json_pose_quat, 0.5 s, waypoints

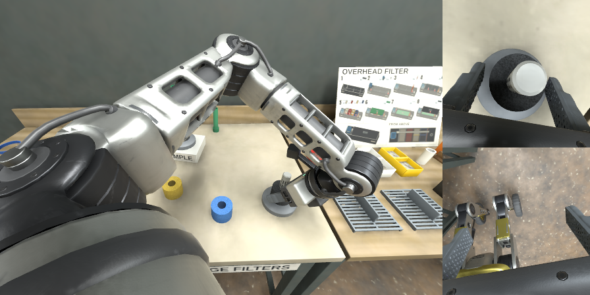R 315 -252 1110, 0 0 -100, 0 -100 0, 110. L 413 222 868, 3 56 -82, 100 -6 0, 72. Base. Head 53 38. Camera 92 69 1265, 47 63 -62, 80 -60 0
{"right": {"position": [0.315, -0.252, 1.110], "rotation": [0.000, -1.000, 0.001, 0.000], "gripper": 0.110}, "left": {"position": [0.413, 0.222, 0.868], "rotation": [0.204, -0.694, -0.656, -0.215], "gripper": 0.072}, "base": [0.000, 0.000, 0.000], "head": [0.925, 0.664]}

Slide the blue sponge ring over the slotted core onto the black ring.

{"left": {"position": [0.411, 0.230, 0.897], "rotation": [0.203, -0.684, -0.670, -0.207]}}
